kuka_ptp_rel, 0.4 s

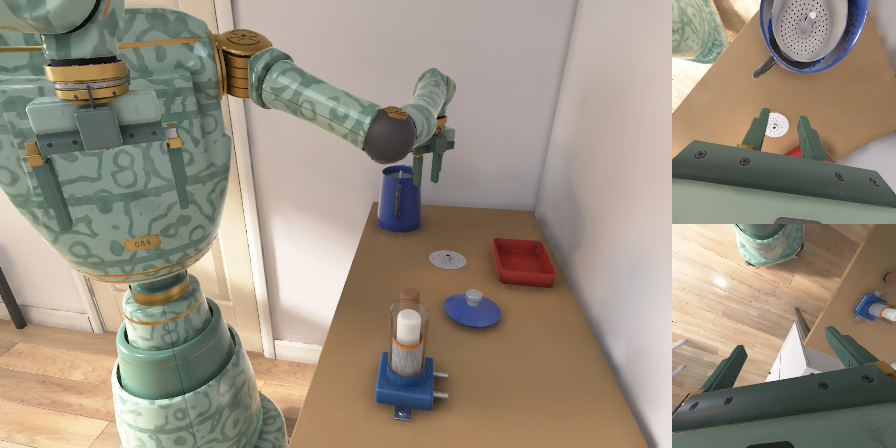R joints 118 10 -96 97 -102 104 -128, 411 15 340, 0 0 -100, 0 100 0, 110. L joints 73 29 99 105 66 122 3, 115 639 168, -1 -1 -100, 0 100 -1, 40. Torso joints 332. Base. Camera 894 64 521, -82 35 -44, 41 91 -3

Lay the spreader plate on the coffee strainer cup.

L: PTP_REL {A1 -9.63, A2 -9.09, A3 1.03, A4 -7.04, A5 13.03, A6 -2.62, A7 16.83}
